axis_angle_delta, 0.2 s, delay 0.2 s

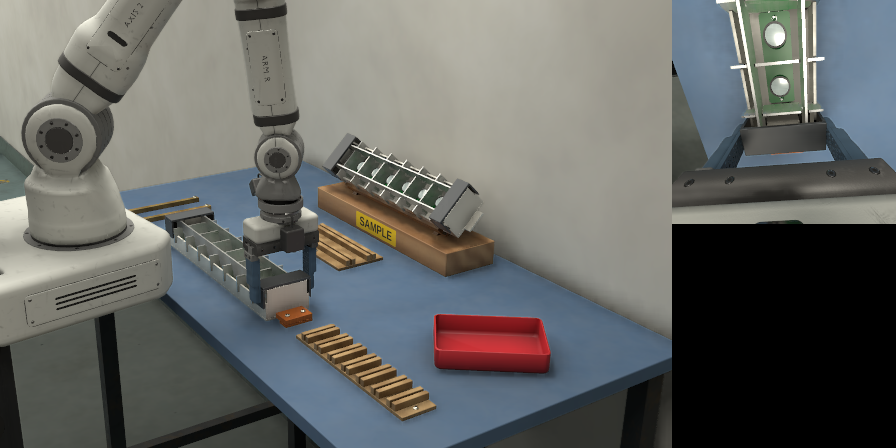R 304 -190 43, 0 1 -100, 99 -12 0, 86. Base. Camera -497 -1282 670, 60 72 -36, 77 -64 0

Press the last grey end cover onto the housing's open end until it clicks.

position: 0.1 0.0 -1.4; rotation: -0.41 -0.91 0.12 0.2; gripper: 7.6
base: 0.0 0.0 0.0
